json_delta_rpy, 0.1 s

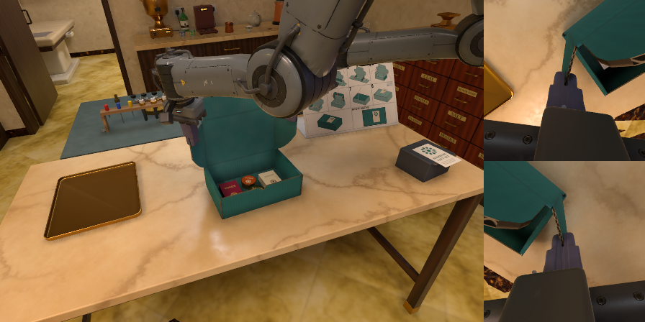R 373 -156 1008, 15 3 -99, 33 -94 2, 2. L 524 117 1008, 6 -15 -99, -97 -24 -2, 2. Base. Camera -31 552 1402, 54 -62 -57, -77 -63 -4

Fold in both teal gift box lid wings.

{"right": {"position": {"x": -2.1, "y": 7.0, "z": -0.5}, "rotation": {"roll": 0.1, "pitch": -0.3, "yaw": -6.9}, "grip": 0.00}, "left": {"position": {"x": -6.2, "y": -2.4, "z": 0.5}, "rotation": {"roll": -0.2, "pitch": 0.2, "yaw": 6.5}, "grip": 0.00}}
